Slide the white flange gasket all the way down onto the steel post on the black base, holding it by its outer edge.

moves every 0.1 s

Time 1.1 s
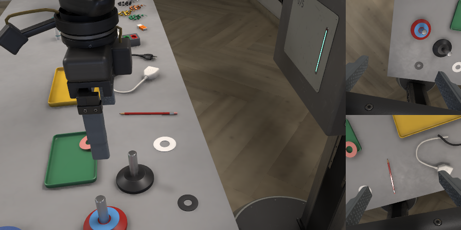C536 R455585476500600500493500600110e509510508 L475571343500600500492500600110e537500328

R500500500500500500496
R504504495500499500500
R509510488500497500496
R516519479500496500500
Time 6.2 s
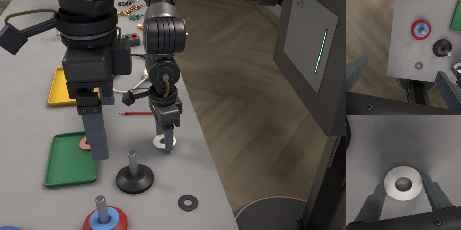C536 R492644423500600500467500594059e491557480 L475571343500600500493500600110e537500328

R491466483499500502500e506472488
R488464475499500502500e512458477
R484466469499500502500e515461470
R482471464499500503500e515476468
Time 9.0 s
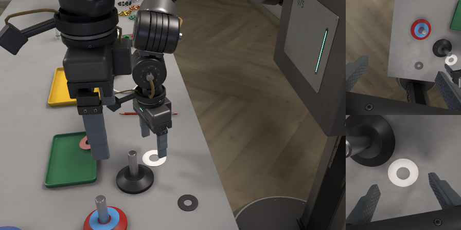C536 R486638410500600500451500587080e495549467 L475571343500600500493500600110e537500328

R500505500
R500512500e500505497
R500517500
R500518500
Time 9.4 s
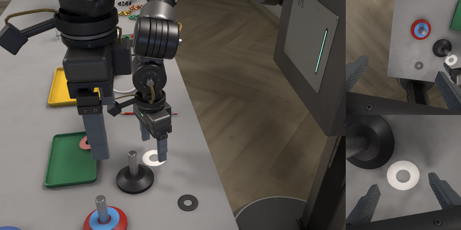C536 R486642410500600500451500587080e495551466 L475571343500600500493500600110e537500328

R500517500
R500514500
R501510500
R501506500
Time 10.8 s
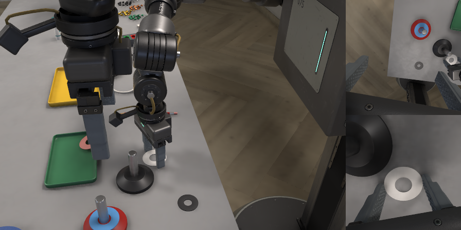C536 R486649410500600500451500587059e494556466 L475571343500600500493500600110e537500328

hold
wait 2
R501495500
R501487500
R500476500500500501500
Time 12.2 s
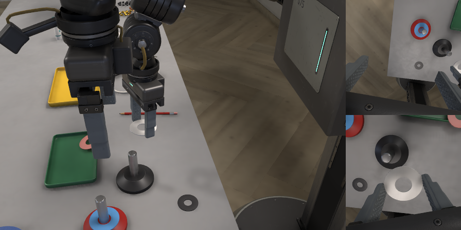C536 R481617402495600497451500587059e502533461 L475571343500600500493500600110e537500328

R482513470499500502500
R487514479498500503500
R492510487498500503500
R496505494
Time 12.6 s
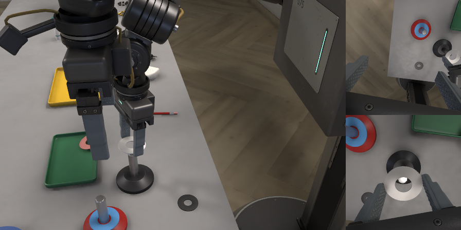C536 R475622392491600495451500587059e505538451 L475571343500600500493500600110e537500328

hold
hold
hold
hold
R501505500
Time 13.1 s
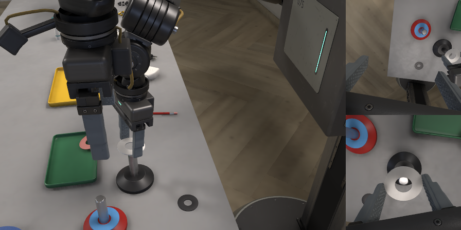C536 R475622391491599495451500587059e505539450 L475571343500600500493500600110e537500328

R501510500
R501515499
R501519500
R501523500
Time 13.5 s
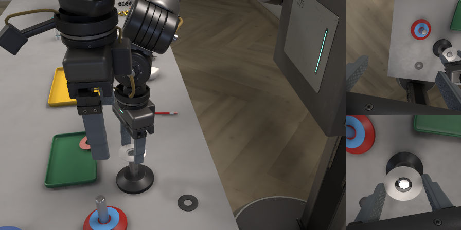C536 R475628391491600495451500587059e504543450 L475571343500600500493500600110e537500328

R500527500
R500526500
R500523500
R500518500
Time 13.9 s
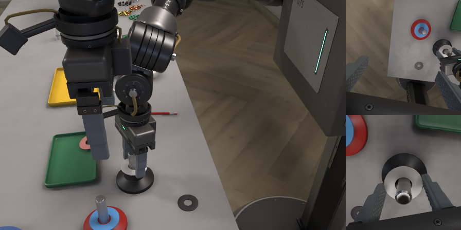C536 R475637391491600495451500587059e502550449 L475571343500600500493500600110e537500328

R500515500
R500510501
R500506501
hold
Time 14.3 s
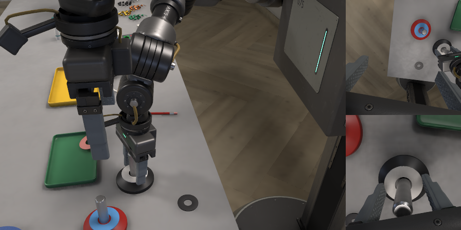C536 R475643391491599495451500587059e502553449 L475571343500600500493500600110e537500328

hold
hold
R500500500500500500513
hold
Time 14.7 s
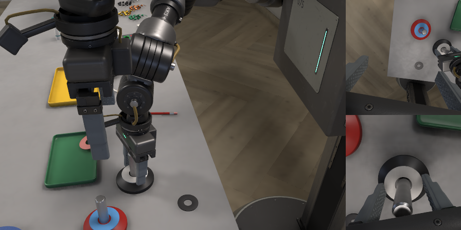C536 R475643391491599495451500587059e502553449 L475571343500600500493500600110e537500328

hold
hold
R501494500500500500518
R501484500
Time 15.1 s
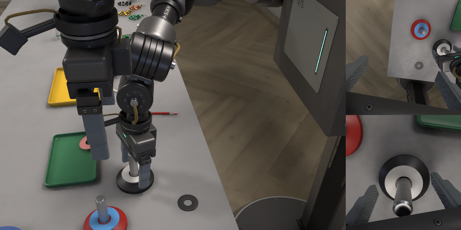C536 R475643391491599495451500587086e502553449 L475571343500600500493500600110e537500328

R500470500500500500514
R500458501
R502450502500500500510
R504450504e507464507
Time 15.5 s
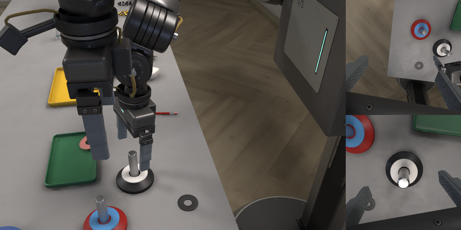C536 R476624392491599495451500587110e503543451 L475571343500600500493500600110e537500328

R506457506
R506467506
R505479505
hold
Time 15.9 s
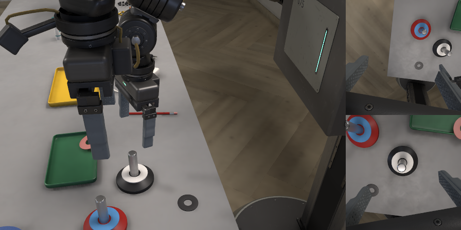C536 R478613394491599495451500587110e505533454 L475571343500600500493500600110e537500328

hold
R500500500
hold
hold
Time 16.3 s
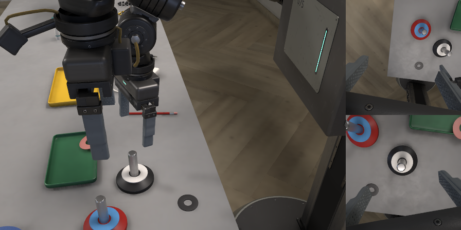C536 R478612394491599495451500587110e505532454 L475571343500600500493500600110e537500328

hold
hold
hold
hold
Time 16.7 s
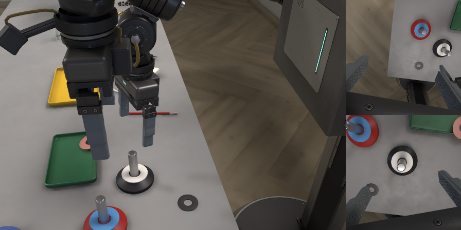C536 R478612394491599495451500587110e505532454 L475571343500600500493500600110e537500328

done
